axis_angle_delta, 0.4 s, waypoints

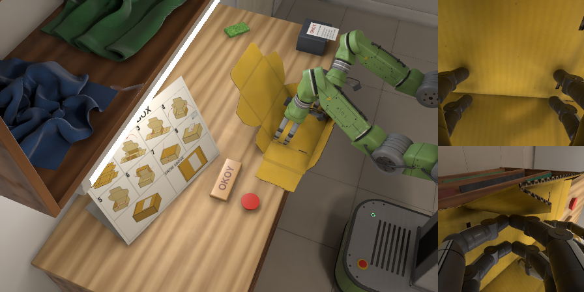R 511 -62 895, 14 74 -66, 0 67 74, 0, tips 18 -9 146, 18 5 146, -18 7 146, -18 -6 146. L 597 42 880, 21 -3 -98, 4 100 -2, 96, tips 18 56 147, 18 -56 147, -18 -56 147, -18 56 147. Base. Camera 472 967 1999, 22 -55 -81, -92 -38 0

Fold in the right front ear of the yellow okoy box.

right position: 1.1 -1.7 0.8; rotation: -0.23 -0.70 -0.67 0.3; gripper: 0.0; thumb: 0.0 0.3 -0.1; index: 0.0 -0.3 -0.1; middle: 0.0 -0.4 -0.1; ring: 0.0 0.3 -0.2
left position: -0.1 0.1 -1.2; rotation: 0.76 0.09 0.65 1.9; gripper: 8.2; thumb: 0.1 -0.3 0.0; index: 0.0 0.7 0.1; middle: 0.0 0.1 0.0; ring: 0.0 -0.1 0.0
base: 0.0 0.0 0.0
